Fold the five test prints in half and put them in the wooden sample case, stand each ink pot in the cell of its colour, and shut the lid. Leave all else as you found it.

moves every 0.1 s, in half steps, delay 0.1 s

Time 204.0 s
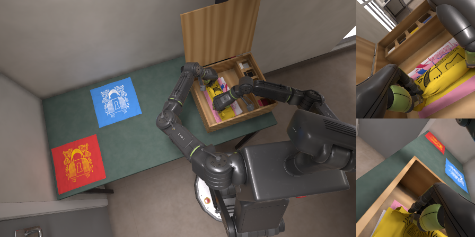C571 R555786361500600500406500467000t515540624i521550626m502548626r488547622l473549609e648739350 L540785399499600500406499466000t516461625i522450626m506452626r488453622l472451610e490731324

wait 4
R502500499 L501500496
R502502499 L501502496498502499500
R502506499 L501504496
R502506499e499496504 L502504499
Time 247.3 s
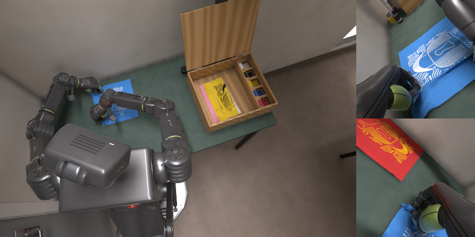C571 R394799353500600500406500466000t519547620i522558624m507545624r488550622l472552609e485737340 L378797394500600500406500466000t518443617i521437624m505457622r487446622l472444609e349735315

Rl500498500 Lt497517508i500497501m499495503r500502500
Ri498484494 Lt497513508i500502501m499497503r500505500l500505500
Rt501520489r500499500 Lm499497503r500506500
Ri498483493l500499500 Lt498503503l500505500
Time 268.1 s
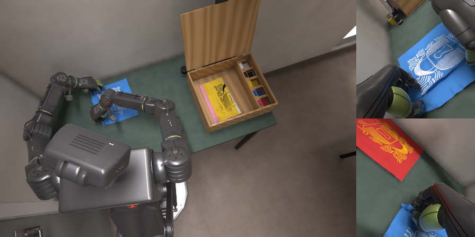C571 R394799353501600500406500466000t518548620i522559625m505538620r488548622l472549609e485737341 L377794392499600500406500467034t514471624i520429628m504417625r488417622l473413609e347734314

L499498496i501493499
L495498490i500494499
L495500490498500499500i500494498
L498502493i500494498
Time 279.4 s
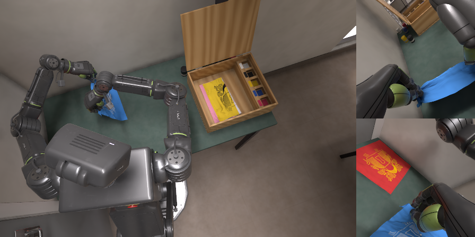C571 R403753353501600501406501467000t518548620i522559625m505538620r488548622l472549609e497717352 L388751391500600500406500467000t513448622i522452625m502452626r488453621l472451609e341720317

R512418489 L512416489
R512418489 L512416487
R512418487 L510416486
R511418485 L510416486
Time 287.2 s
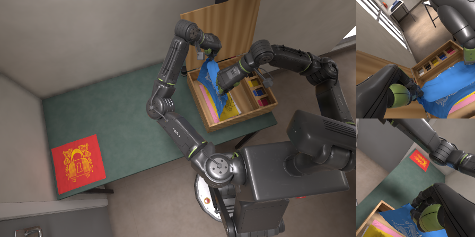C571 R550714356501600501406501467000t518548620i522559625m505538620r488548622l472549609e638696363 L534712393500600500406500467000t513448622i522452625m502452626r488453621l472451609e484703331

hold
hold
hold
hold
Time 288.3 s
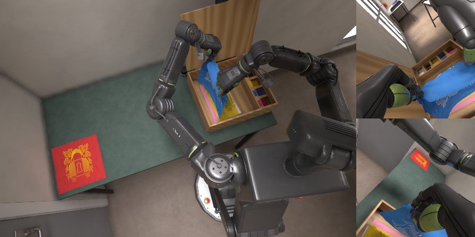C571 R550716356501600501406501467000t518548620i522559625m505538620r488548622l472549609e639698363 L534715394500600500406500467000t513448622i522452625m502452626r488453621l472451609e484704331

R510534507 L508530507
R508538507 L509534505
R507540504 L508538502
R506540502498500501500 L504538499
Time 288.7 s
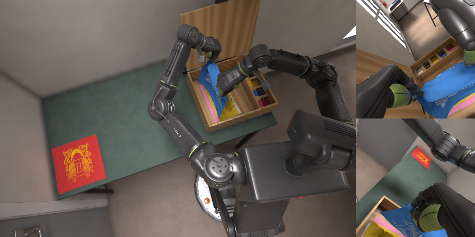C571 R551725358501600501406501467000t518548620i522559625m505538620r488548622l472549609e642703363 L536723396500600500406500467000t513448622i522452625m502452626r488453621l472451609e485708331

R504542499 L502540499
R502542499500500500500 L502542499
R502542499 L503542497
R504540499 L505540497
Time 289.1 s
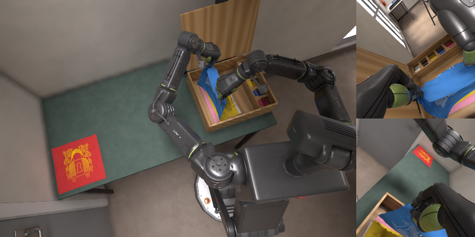C571 R552735358501600500406501467000t518548620i522559625m505538620r488548622l472549609e643709362 L536732396500600500406500467000t513448622i522452625m502452626r488453621l472451609e484713329

R512538502 L512538502
R520536504 L522536504
R527532506 L527534506
R531528507 L533528508
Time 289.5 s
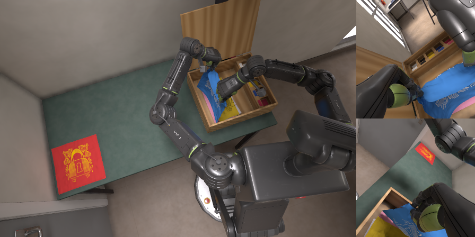C571 R555743360501600500406501467000t518548620i522559625m505538620r488548622l472549609e647714361 L539741397500600500406500467000t513448622i522452625m502452626r488453621l472451609e486718329

R534526510 L535524509502500501500
R536524511 L537524509
R536524511 L535524509
R536524511 L536524511
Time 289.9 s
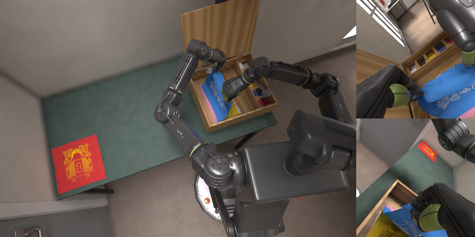C571 R562749362501600500406501467000t518548620i522559625m505538620r488548622l472549609e653717359 L546746400500600500406500467000t513448622i522452625m502452626r488453621l472451609e489720330

R534524510e534508492 L534524510
R533524510 L535524509
R533524510 L535524509
R534524510 L535524509e525504514
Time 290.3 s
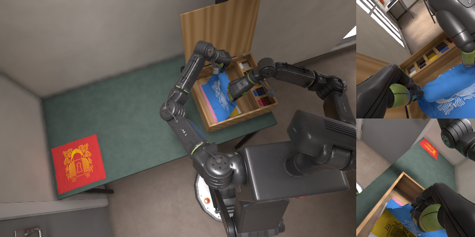C571 R569755365501600500406501467000t518548620i522559625m505538620r488548622l472549609e660720357 L553752402500600500406500467000t513448622i522452625m502452626r488453621l472451609e495722333

R533524510 L534524510
R533524510 L533524510
R533524510 L533524508
R533524510 L533526508
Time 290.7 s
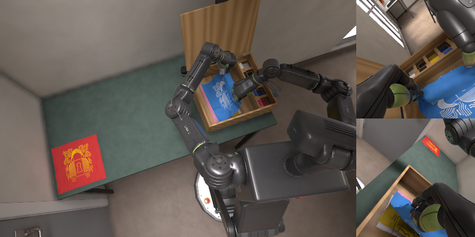C571 R576761367501600500406501467000t518548620i522559625m505538620r488548622l472549609e666722355 L560758405500600500406500467000t513448622i522452625m502452626r488453621l472451609e500724336

R533526510 L533526508
R533526510 L533524508
R529522509 L529522509
R523518507 L525518508
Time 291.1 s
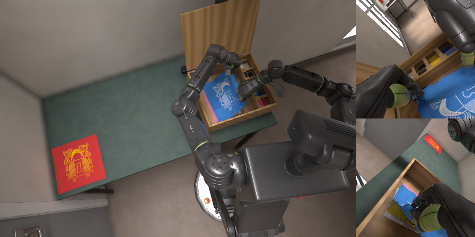C571 R584767370501600501406501467000t518548620i522559625m505538620r488548622l472549609e673725351 L568764408500600500406500467000t513448622i522452625m502452626r488453621l472451609e508726338

R517514505 L518514503
R512510502 L512508502
R506504500499500502500 L506504500501500498500
hold
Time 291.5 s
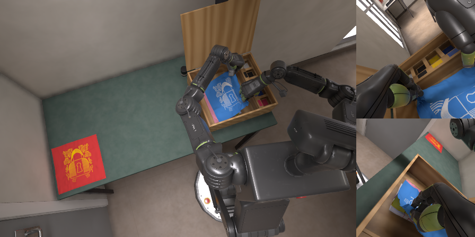C571 R587770371501600500406501467000t518548620i522559625m505538620r488548622l472549609e675726349 L572767409500600500406500467000t513448622i522452625m502452626r488453621l472451609e511727339

hold
R499498498
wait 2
R499498498 L497496497
R497498497
hold
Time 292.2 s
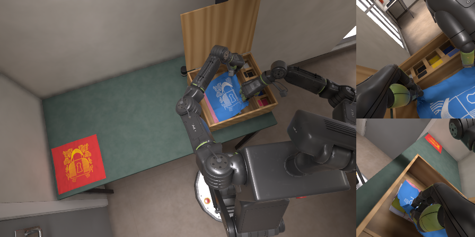C571 R587770371500600500406500467000t518548620i522559625m505538620r488548622l472549609e675726349 L571767409500600500406500467000t513448622i522452625m502452626r488453621l472451609e510727339

hold
L499498498
hold
R499498498 L497498497
R495500494 L493498496
R492502491 L487500496
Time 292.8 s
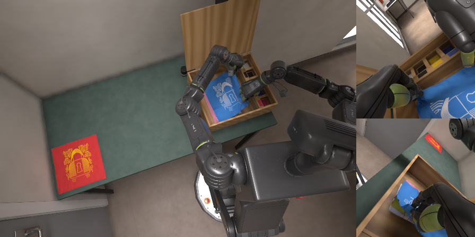C571 R587770371500600500406500467000t518548620i522559625m505538620r488548622l472549609e675726349 L571767409500600500406500467000t513448622i522452625m502452626r488453621l472451609e510727338

R489502488 L480502496
R485504487 L474504496
R481506488 L470506495499500502500
R477508487 L469506493
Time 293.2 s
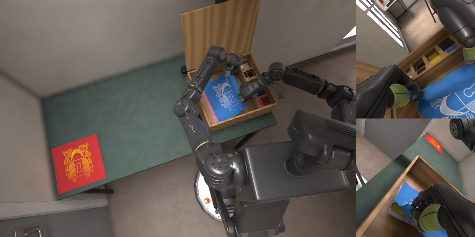C571 R584771369500600500406501467000t518548620i522559625m505538620r488548622l472549609e673727350 L566768408500600500406500467000t513448622i522452625m502452626r488453621l472451609e507728337

R477508487499498502500 L470506489499500502500
R476508489499500504500 L471508487499500504500
R474508488498500506500 L472508487498500506500
R474508488498500506500 L472510487498500506500
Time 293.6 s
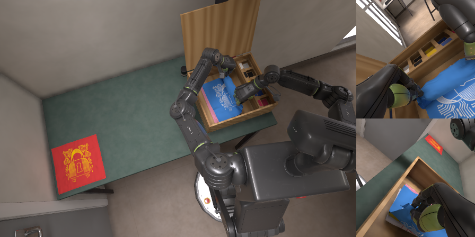C571 R579773367499600500406499467000t518548620i522559625m505538620r488548622l472549609e669730350 L560770406498600499406498467000t513448622i522452625m502452626r488453621l472451609e503728335

R474508488498500506500 L472510487498500506500
R474510488498500506500 L472512487498500506500
R476512489498500506500 L472512487498500506500
R476512489498500506500e483508501 L476512489496500505500
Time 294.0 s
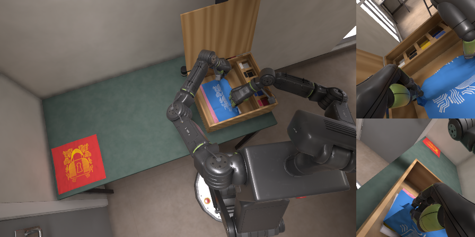C571 R573776365494600498406494467000t518548620i522559625m505538620r488548622l472549609e666733350 L553773404493600498406493467000t513448622i522452625m502452626r488453621l472451609e500729333

R478512491498500508500 L476514489496500507500
R480512492497500510500 L478516489497500510500
R480514490497500511500 L478518489497500511500e494492500
R482516490497500511500 L480518492497500511500
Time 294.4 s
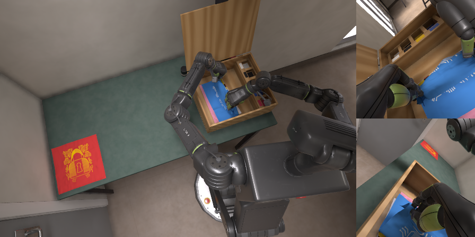C571 R568779363489599496407488467000t518548620i522559625m505538620r488548622l472549609e663736348 L548777402487599495407487467000t513448622i522452625m502452626r488453621l472451609e498729332

R485514493497500510500 L483516493497500510500
R489512495498500508500 L487512494498500508500
R492508493498500506500 L491510495498500506500
R495506494 L495504496
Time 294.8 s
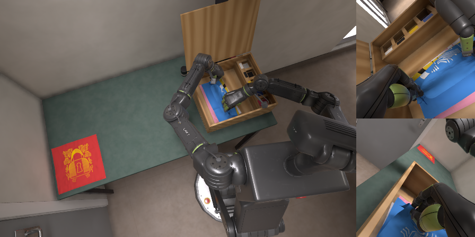C571 R564783362482598494408481467000t518548620i522559625m505538620r488548622l472549609e662739347 L544781401481598493408480467000t513448622i522452625m502452626r488453621l472451609e498728332

L499500496
hold
hold
hold
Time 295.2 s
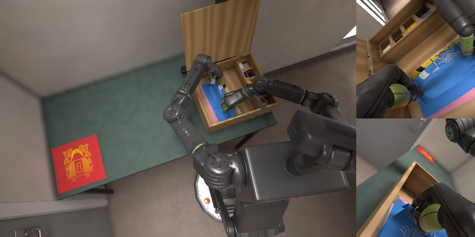C571 R564783361481598493408480467000t518548620i522559625m505538620r488548622l472549609e662740346 L543781401480598493408479467000t513448622i522452625m502452626r488453621l472451609e497729332

hold
L502498499
R502496499
L502496499
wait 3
R504496499 L506494500
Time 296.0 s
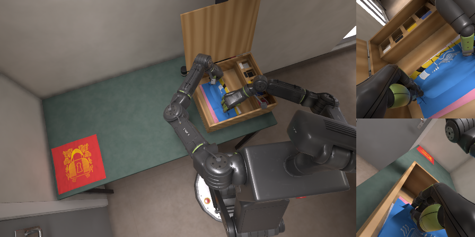C571 R564783361481598493408480467000t518548620i522559625m505538620r488548622l472549609e662739346 L544781401480598493408479467000t513448622i522452625m502452626r488453621l472451609e498729332

R508494500501500498500 L510492501501500498500
R514490502501500496500 L515488505502500494500
R520488504502500494500 L523484507504500493500
R525486506502502492500 L529482507504500493500
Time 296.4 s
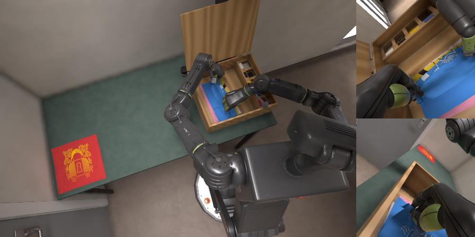C571 R567782362484599494407483467000t518548620i522559625m505538620r488548622l472549609e664738347 L547779402484598494407483467000t513448622i522452625m502452626r488453621l472451609e499728333

R527486506503502490500 L531482507502500492500
R529488509503500490500 L531484509503500490500
R529490509504500493500 L531486509505500491500
R531492509504500493500 L534490510505500491500
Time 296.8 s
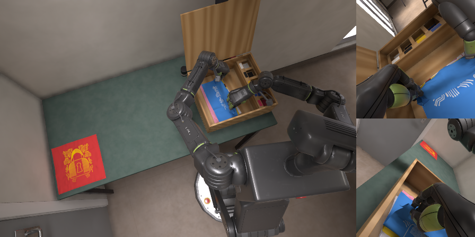C571 R572779364490599496406489467000t518548620i522559625m505538620r488548622l472549609e666735348 L553776404489599496406489467000t513448622i522452625m502452626r488453621l472451609e501728334

R534494510503500490500 L536492511503500490500
R538494512503500490500 L538494512503500490500
R538496512503500490500 L538494512505500491500
R529502509503500490500 L529500507504500493500
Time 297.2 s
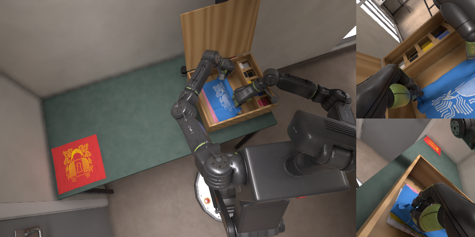C571 R580778367496600499406496467000t518548620i522559625m505538620r488548622l472549609e671732348 L561775408496600499406496467000t513448622i522452625m502452626r488453621l472451609e506729335

R514508502 L514508502502500494500
R499508498500500500500 L501510498500500500500
R489506495498500506500 L488508492498500506500
R476504491497500510500 L472504487497500510500
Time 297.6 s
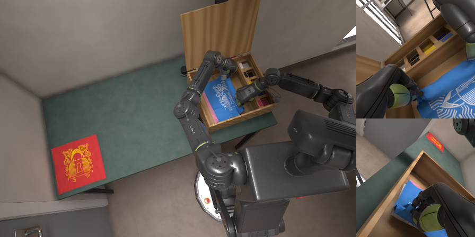C571 R582780368498600499406497467000t518548620i522559625m505538620r488548622l472549609e672732347 L563777408497600499406497467000t513448622i522452625m502452626r488453621l472451609e508730336

R467502486497500511500 L463502485497500511500
R462500482497500511500 L459500483497500511500
R461500484497500511500e481510501 L457502483497500511500
R467504486496500513500 L465506485494500513500
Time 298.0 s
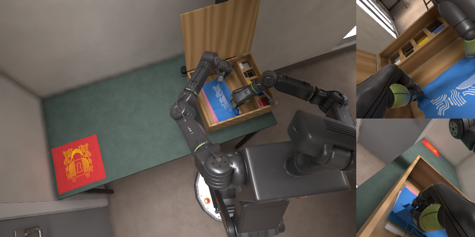C571 R575781365490599496406490467000t518548620i522559625m505538620r488548622l472549609e669735347 L556778405490599497406489467000t513448622i522452625m502452626r488453621l472451609e504730335

R472508487495500515500 L469512486493500515500
R478514489496500513500 L476514489496500513500
R481514492496500513500 L480514490496500513500
R487510494497500510500 L485512493497500510500
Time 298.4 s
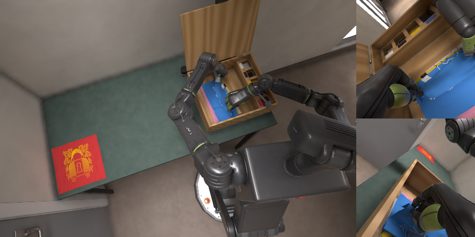C571 R568784363479597493408478468000t518548620i522559625m505538620r488548622l472549609e666740345 L548781403479597493408477468000t513448622i522452625m502452626r488453621l472451609e502729334

R491508495498500508500 L491508495498500508500
hold
hold
L501498498
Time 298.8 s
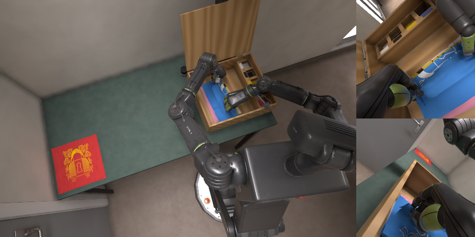C571 R567785362476597492409474468000t518548620i522559625m505538620r488548622l472549609e666741344 L547783402475597492409474468000t513448622i522452625m502452626r488453621l472451609e503728334

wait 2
R497498495 L497498495
R494500494 L494500494
R488500492 L488502492
R484502491 L484502491
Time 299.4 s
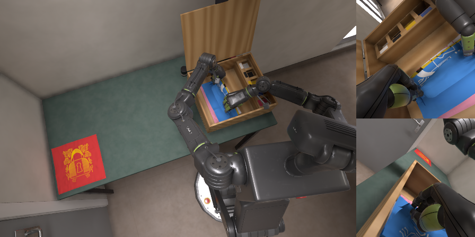C571 R566786362476597492409474468000t518548620i522559625m505538620r488548622l472549609e664742344 L545783402475597492409474468000t513448622i522452625m502452626r488453621l472451609e501729334

R482504490 L483504493
R484508491501500498500 L485508493
R486510492 L486514492
R487512494 L488516492501500498500
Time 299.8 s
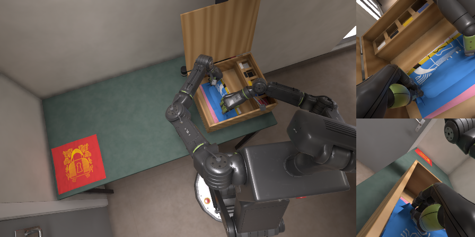C571 R562788360477597492409475468000t518548620i522559625m505538620r488548622l472549609e661743344 L542786400475597492409474468000t513448622i522452625m502452626r488453621l472451609e499730332

R493512496502500494500 L491516495502500494500
R499510498503500490500 L497512497503500489500
R501508498505500489500 L499510498503500489500e492506491
R501508498505500491500 L501506498504500493500
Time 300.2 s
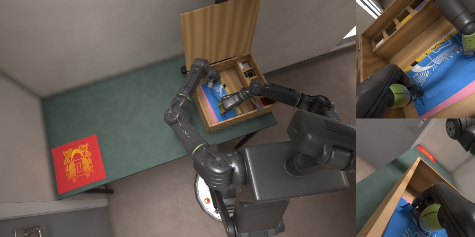C571 R561791360483598494407481467000t518548620i522559625m505538620r488548622l472549609e659742345 L541789400482598493407481468000t513448622i522452625m502452626r488453621l472451609e497732329

L501502498503500497500
hold
hold
hold
R501498498501500496500t501516492i499484494m500501501r499501500l500502501 L501496498501500496500t506475487i497516492m503508495r500498501l500499500
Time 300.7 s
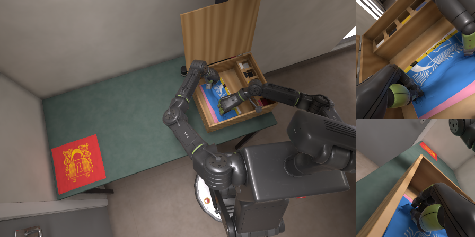C571 R561791360484599495407483467000t518548620i522559625m505538620r488548622l472549609e658742345 L541790400484598495407483467000t513448622i522452625m502452626r488453621l472451609e497733329

R499498498502500492500t499501499i499494498m499512504r499508500l498508501 L499496498502500492500t503495496i499503497m502498498r499490501l499493501
R497496495503500490500t497483504i499505500m499525505r499518500l499517501 L497498497503500490500t502519502i500488500m500486500r499482501l499482501
R499498496503500490500t497477505i499509501m499524505r499519500l500520500 L497498497503500490500t502523502i499482500m501485499r500481500l500480500
R499498498504500493500t497475505i500510501r501513500l501513499 L497496497504500493500t502527503i500485501m502486499l501486499
